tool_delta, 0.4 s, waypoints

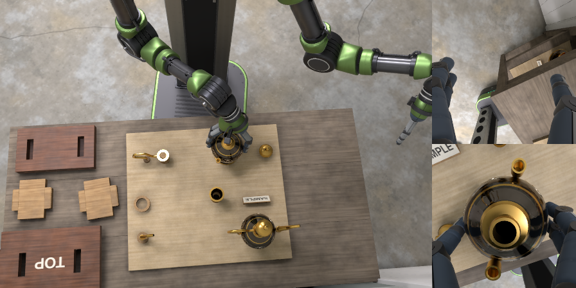R 75 1287 351, -9 93 -36, -98 -1 21, 98, tips 0 -56 146, 12 60 147, -12 58 148. L 649 1226 418, 11 99 -6, -49 0 -87, 126, tips 0 75 145, 12 -74 147, -12 -74 147. Base. Camera 1388, 3 96 27, 100 -3 0

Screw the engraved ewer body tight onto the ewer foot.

R510513498490500526485t500542496i500461499m500464499 L499500500500500500500 B500500500
